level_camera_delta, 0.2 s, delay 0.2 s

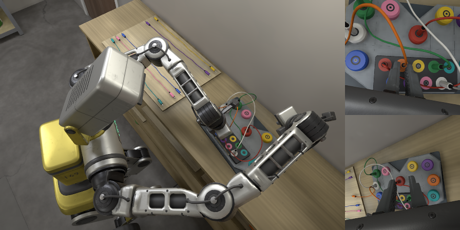R 352 717 383, 12 87 47, 52 35 -78, 24. L 201 864 447, 44 88 17, 37 0 -93, 11. Base. Camera 928, -1 86 51, 100 1 0

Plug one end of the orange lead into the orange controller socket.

R500499500500500500538 L500499500500500501510 B500500500
